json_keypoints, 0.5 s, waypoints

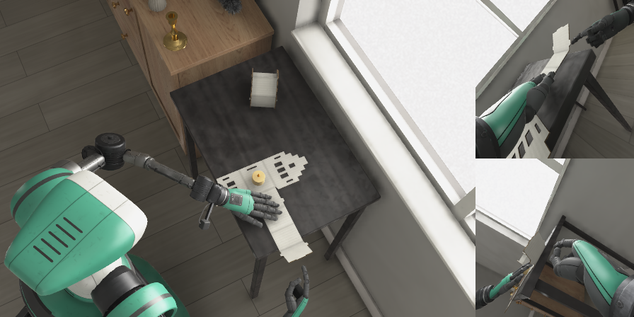R 491 -329 764, 24 96 16, 97 -24 2, 0, tips 33 78 94, 29 110 122, 5 40 64, -10 38 59, -22 37 55. L 532 -98 769, 18 -8 -98, -64 75 -18, 31, tips 55 -104 74, 26 -145 95, 4 -155 99, -18 -144 97, -39 -120 88. Base. Camera 116 -503 2450, 28 31 -91, 76 -65 2
{"right": {"points": [462.3, -443.6, 744.5, 481.2, -326.3, 763.9, 500.6, -331.1, 764.3], "thumb": [33.2, 77.7, 94.0], "index": [28.9, 109.5, 121.5], "middle": [5.4, 40.3, 64.1], "ring": [-10.0, 37.9, 58.9], "little": [-22.2, 37.2, 54.8]}, "left": {"points": [510.5, -88.3, 886.5, 515.6, -79.3, 764.2, 548.6, -117.6, 773.5], "thumb": [55.4, -103.8, 74.2], "index": [26.5, -145.1, 95.1], "middle": [3.8, -155.4, 99.4], "ring": [-17.6, -144.4, 97.3], "little": [-39.5, -120.4, 88.4]}, "base": [0.0, 0.0, 0.000]}

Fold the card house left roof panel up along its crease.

{"right": {"points": [462.8, -444.0, 743.6, 481.7, -326.7, 763.0, 501.1, -331.6, 763.2], "thumb": [33.1, 77.6, 94.0], "index": [29.0, 109.5, 121.6], "middle": [5.4, 40.3, 64.0], "ring": [-10.1, 38.0, 58.9], "little": [-22.0, 36.9, 55.2]}, "left": {"points": [497.4, -160.4, 883.6, 502.2, -150.2, 761.7, 535.3, -185.2, 769.9], "thumb": [54.9, -104.0, 74.3], "index": [27.0, -141.9, 97.8], "middle": [4.6, -151.9, 103.7], "ring": [-17.5, -144.5, 97.2], "little": [-39.5, -122.9, 84.8]}, "base": [-0.1, 0.0, 0.000]}
